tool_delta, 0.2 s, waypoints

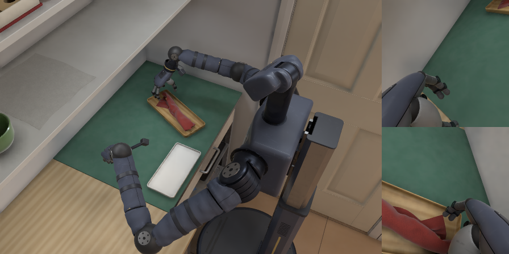R -99 1231 1329, 20 98 9, -88 22 -41, 76, tips 15 1 124, 24 92 126, 6 92 125, -10 40 66, -21 39 59. L -268 1185 859, 0 100 0, 55 0 -83, 48, tips 15 -15 125, 23 -78 126, 6 -78 125, -10 -40 66, -22 -39 60. Base. Camera 2105, 1 74 67, 100 -2 0

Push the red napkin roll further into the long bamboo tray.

R500500500500500500501t500500500i500500500m500500500r500500500l500500499 L500500500500500500499t500500500i500500500r500500499l500500500 B500500500
